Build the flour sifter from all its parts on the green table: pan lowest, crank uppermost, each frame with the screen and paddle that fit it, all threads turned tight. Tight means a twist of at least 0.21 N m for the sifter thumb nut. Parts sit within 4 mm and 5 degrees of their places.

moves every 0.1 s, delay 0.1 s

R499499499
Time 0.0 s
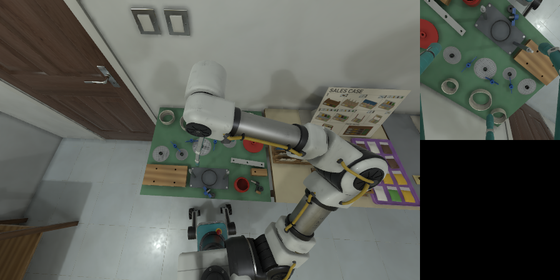C567 R500629300500600500400500491175t500404700i583548700m417548700e580582265

R499500499
hold
Re501499501
Re502496500
Re502493499
R499500498e503491499
Re503490499
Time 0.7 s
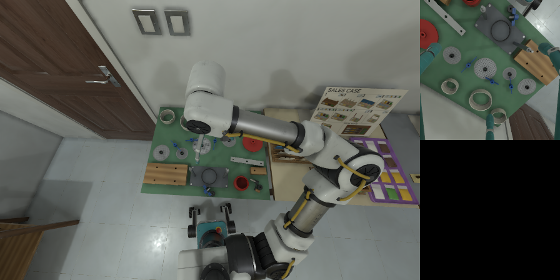C567 R499631303500600500400500491175t500404700i583548700m417548700e580583267

R499501500e503488498
Re503487498
Re503485497
Re503484497
Re503483497
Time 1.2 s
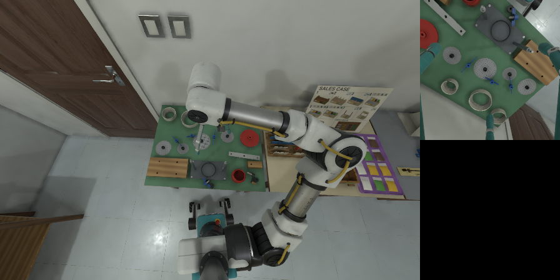C567 R498642316500600500400500491175t500404700i583548700m417548700e580587278

Re503482497
Re502481497
Re502481497
Re502482497
Re502484498
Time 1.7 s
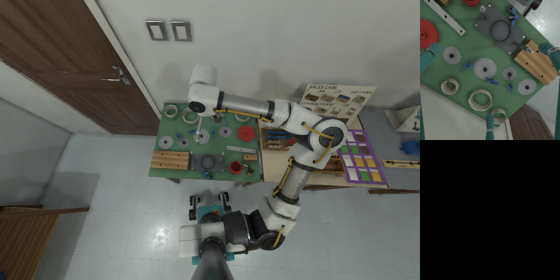C567 R497655332500600500400500491175t500404700i583548700m417548700e579592292

Re502485499
Re502484499
R499498498e502483499
R499498498e502482499
Re501481499
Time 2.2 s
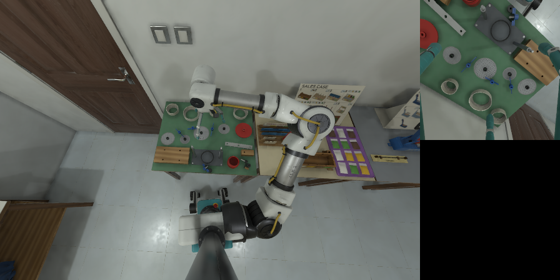C567 R496666344500600500400500491175t500404700i583548700m417548700e578596303

Re501483500
Re501485500
Re501489500
R499498499e501491500
Re501493500
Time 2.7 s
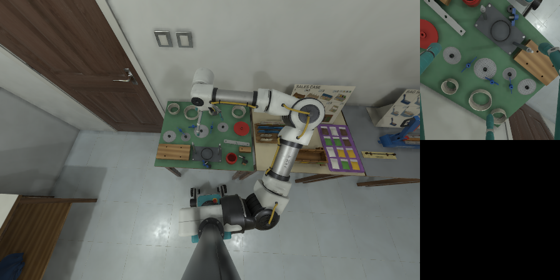C567 R495677354500600500400500491175t500404700i583548700m417548700e577600313

hold
Re502497501
hold
hold
hold
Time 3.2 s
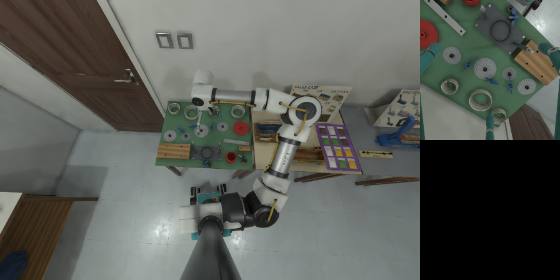C567 R495680356500600500400500491175t500404700i583548700m417548700e576601315

hold
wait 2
R498499498500501501500
R496501499500502502500
R494503499500504503500
R492505499500506505500
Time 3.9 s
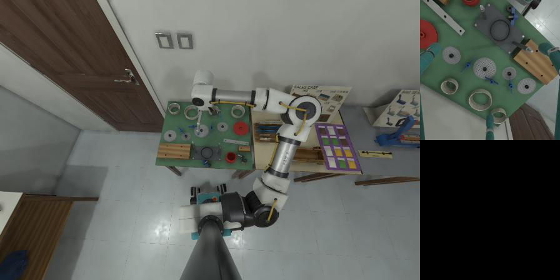C567 R494681356499600500400499492175t500404700i583548700m417548700e577601316

R490507499500507507500
R488509499500509509500
R486510499499511510500
R483511499499513512500e511507500
R481511499498515513500
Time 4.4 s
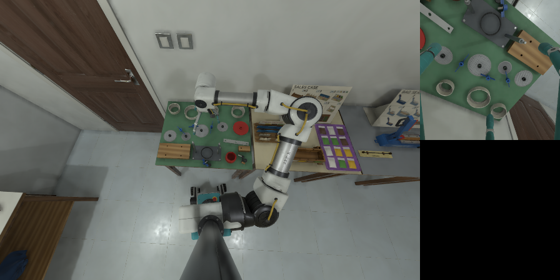C567 R490684357489599500401489502175t500404700i583548700m417548700e579604316

R479511498497516515500
R477510497496518517500
R476509497494520519500
R474508496493521521500e520516500
R473506495490522522500e521516499
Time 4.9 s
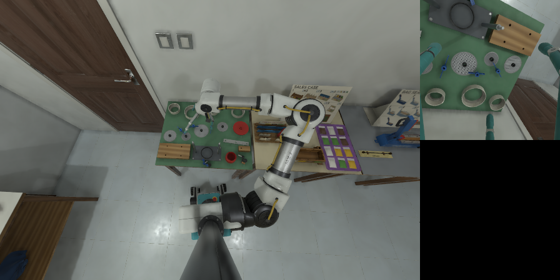C567 R480688356469595500408470526175t500404700i583548700m417548700e584607316

R473504494489523524500
R473500494486524525500
R473497493484525527500
R474492492481525528500
R476488491478525530500
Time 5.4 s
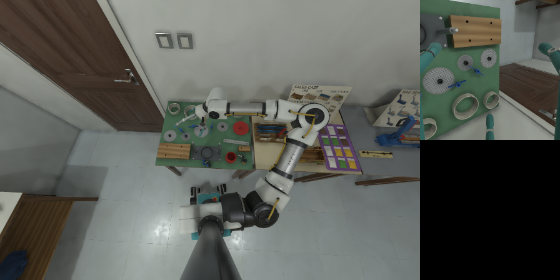C567 R467689354440580501435451559175t500404700i583548700m417548700e592613316

R479483491475525531500
R483478491473525532500e528524493
R487472491470524534500e528526492
R491467490467522536500e530529491
R497462490465520538500e530531490
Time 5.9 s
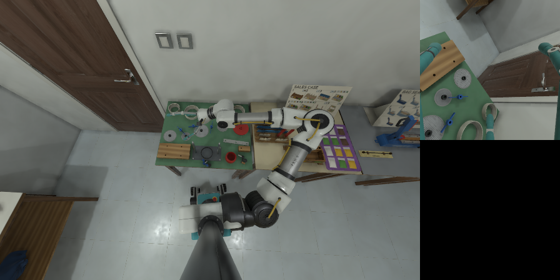C567 R458680352413549505482460590175t500404700i583548700m417548700e602621313

R505458491463518539500e530531488
R513455491461516541500e532534486
R520452495465512542500e529536487
R520453503485508539500e519534494
R512460513518506529500e505530505
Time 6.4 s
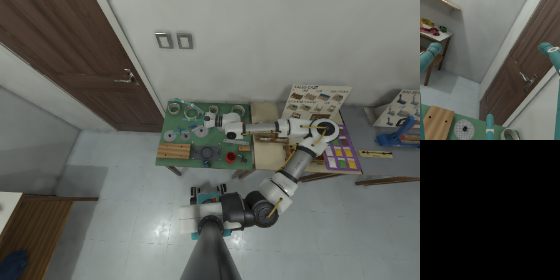C567 R459661350401502516516511598175t500404700i583548700m417548700e612630309

R501471515547505518500e490524516
R492481509565506510500
R487491496572506508500e476520524
R487499482573505508500e475519523
R488507468572502510500e474517522
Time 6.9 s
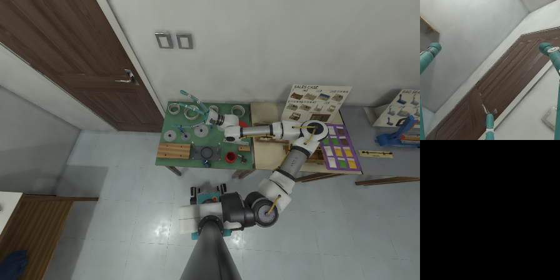C567 R461647354406467511523465591175t500404700i583548700m417548700e609639314

R490518456571499512500e474521521
R493528446569496515500e472524521
R496537439567493517500e473522519
R497538438567490515500
R494530449569491509500
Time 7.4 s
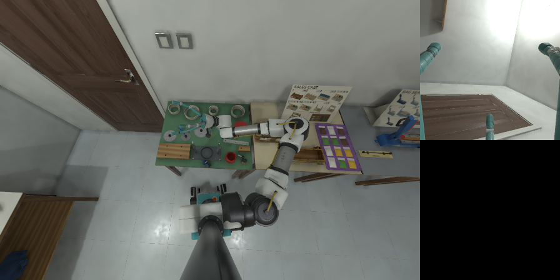C567 R459653335413459472536410523175t500404700i583548700m417548700e599647322

R489521468573494502500e488479504
R487513487574497499500e491469501
R490506494568495499500
R499499487553489498500e495478499
R509494475538482494500e495491501
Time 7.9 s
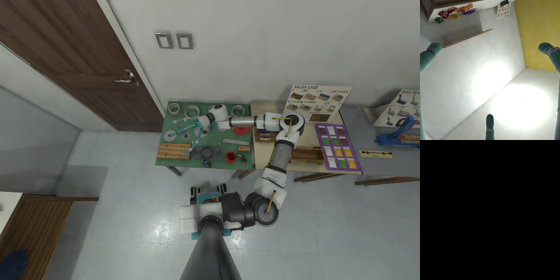C567 R456666320419500441543431442175t500404700i583548700m417548700e593641325

R518496468527479489500e495501503
R525501473522480485500e495503503
R527509482521483481500e493504504
R529515494521488479500e493506505
R529517506522492478500e494506504
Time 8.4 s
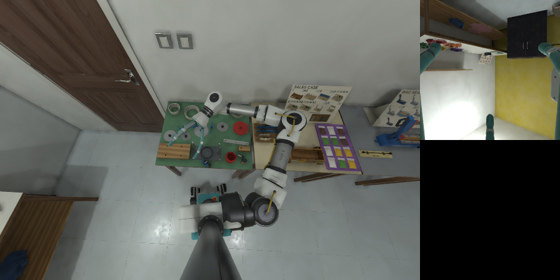C567 R464668310439538430553454429175t500404700i583548700m417548700e591639325

R528518516522497477500e495505503
R527517525523502477500e495504503
R525515533522506478500e497505502
R525511539522510479500e497504502
R524508544520513480500e497504502
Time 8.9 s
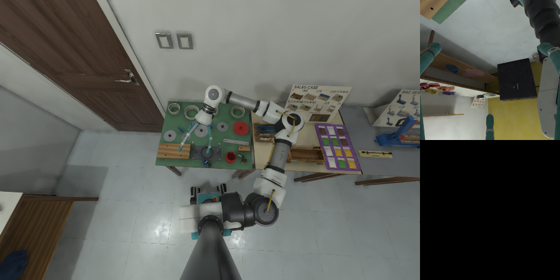C567 R477678317459573445542462418175t500404700i583548700m417548700e589641326

R524504546519515481500e497505502
R524501546518517483500e497504502
R523499543517519483500e496502502
R520499537515521483500e495499502
R514501525512521483500e492498503
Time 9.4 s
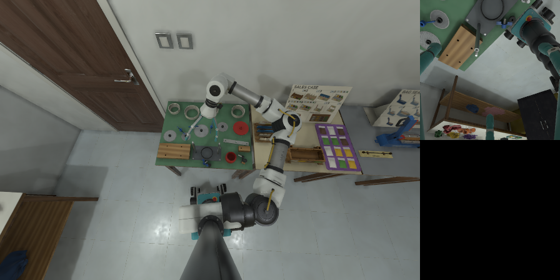C567 R488681338472592474515477404175t500404700i583548700m417548700e588642327

R507503514509519484500e489497504
R502505504507516486500e485494505
R499505499506514488500e487494504
R498505496505512489500e489494503
R498504496505511491500e489495503
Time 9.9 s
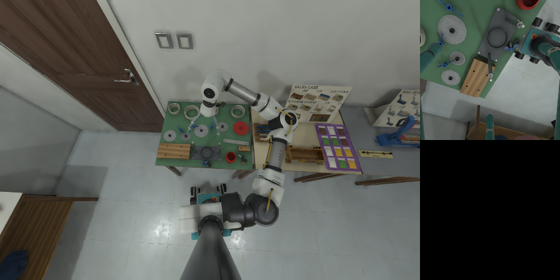C567 R493683346488599492486490401175t500404700i583548700m417548700e583640329

R498504496504510492500
R498503497504508494500
R499502498503507495500
R499501498503505496500
hold
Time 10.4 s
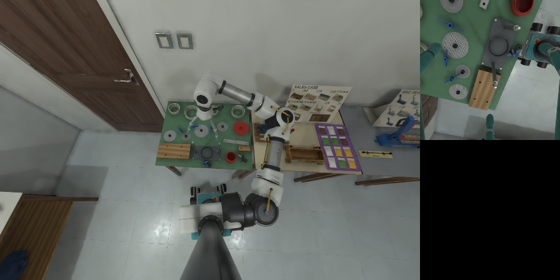C567 R494685345498600498472498404175t500404700i583548700m417548700e579638330

hold
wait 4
R498498498
hold
hold
hold
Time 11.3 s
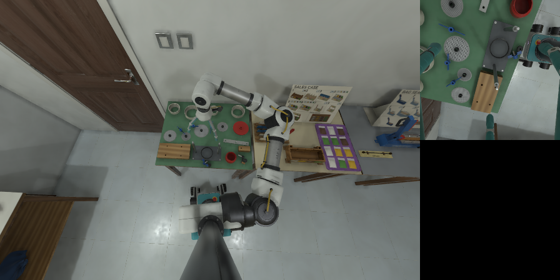C567 R494685345500600500470500405175t500404700i583548700m417548700e578637330

R501501497
R514510491t500506500i495497500m505497500e520498493
R531521484t500512500i490494500m510494500e538505487
R548532477500501500500t500512500i490494500m510494500e554512480
R558540472t500511500i491495500m510495500
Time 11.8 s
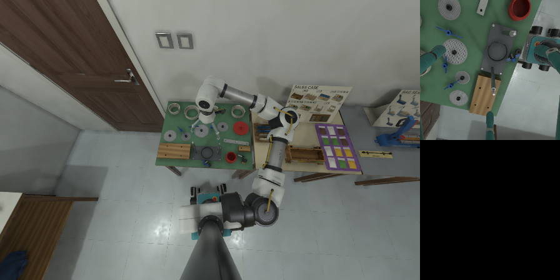C567 R500689342500600500470500405160t500414700i575543700m425543700e583636328

R562545470t500511500i490495500m510495500
R563546469t500511500i491495500m509495500
R562547469t500511500i491494500m509494500
R560549470t500511500i491494500m509494500
R554555473t500511500i490494500m510494500
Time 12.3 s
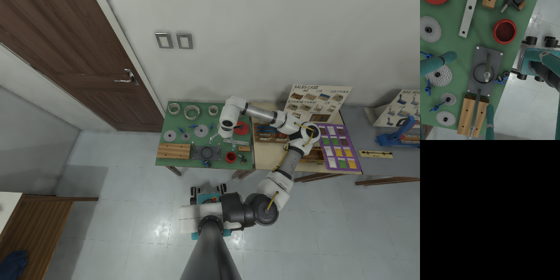C567 R524707331499600501469500405124t500433700i560534700m441534700e608647316

R547562477t500510500i490495500m510494500
R534570483t500505500
R522574488500500499500t500518498i478488498m522488498
R511566493t500501500i499499500m501499500
R504552496m495503500
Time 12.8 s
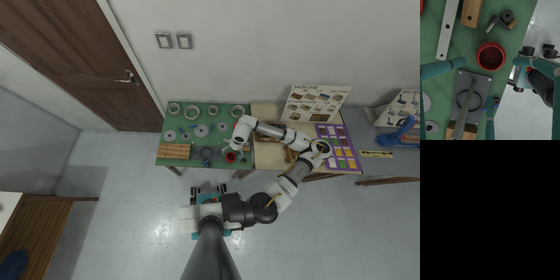C567 R540734324500600500469500405077t500453699i538522699m462522699e624659300

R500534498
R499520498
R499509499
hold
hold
